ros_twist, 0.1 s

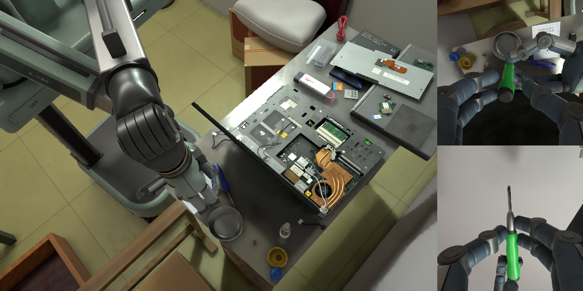R 654 -134 177, 93 -37 -1, 37 93 -3, 6, tips 0 -11 145, 12 11 147, -12 13 147. L 657 -138 245, 9 13 -99, -92 38 -3, 26, tips 0 22 146, 12 -21 146, -12 -21 147. Camera 864 -259 828, -36 32 -87, 78 62 -10

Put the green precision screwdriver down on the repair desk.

right_twist: {linear: {x: 0.000, y: 0.000, z: 0.000}, angular: {x: -0.14, y: 0.10, z: 0.00}}
right_gripper: {position: 0.000}
right_thumb: {thumb_x: 0.000, thumb_y: 0.000, thumb_z: 0.000}
right_index: {index_x: 0.000, index_y: 0.000, index_z: 0.000}
right_middle: {middle_x: 0.000, middle_y: 0.000, middle_z: 0.000}
left_twist: {linear: {x: -0.001, y: 0.011, z: -0.009}, angular: {x: 0.00, y: 0.00, z: 0.00}}
left_gripper: {position: 0.026}
left_thumb: {thumb_x: 0.000, thumb_y: 0.000, thumb_z: 0.000}
left_index: {index_x: 0.000, index_y: 0.000, index_z: 0.000}
left_middle: {middle_x: 0.000, middle_y: 0.000, middle_z: 0.000}
